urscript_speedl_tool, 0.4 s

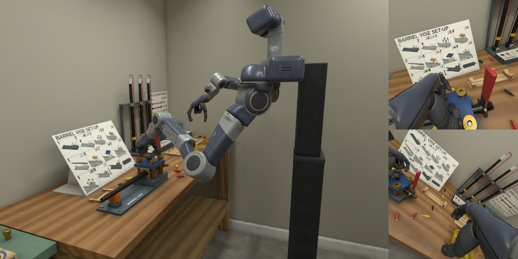R 16 225 1398, 0 100 1, -93 0 37, 69, tips 15 5 125, 24 89 126, 6 89 126, -10 40 66, -21 39 59. L -227 356 1190, 10 91 40, 97 0 -23, 28, tips 17 -17 107, 16 -76 107, 6 -44 71, -10 -40 62, -21 -40 56. Base. Camera 501, 0 20 98, 100 2 0

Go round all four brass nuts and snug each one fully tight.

speedl(in_tool([-0.002, 0.000, 0.000, 0.00, 0.00, 0.00]), a=5) # right
rq_move(72) # right
set_thumb([0.000, 0.000, 0.000]) # right
set_index([0.000, 0.000, 0.000]) # right
set_middle([0.000, 0.000, 0.000]) # right
set_ring([0.000, 0.000, 0.000]) # right
set_little([0.000, 0.000, 0.000]) # right
speedl(in_tool([0.032, -0.042, 0.084, 0.21, 0.00, -0.47]), a=5) # left
rq_move(181) # left
set_thumb([0.000, 0.000, 0.000]) # left
set_index([0.000, 0.000, 0.000]) # left
set_middle([0.000, 0.000, 0.003]) # left
set_ring([0.000, 0.002, 0.004]) # left
set_little([-0.001, 0.001, 0.007]) # left
set_base([0.000, 0.000, 0.000])
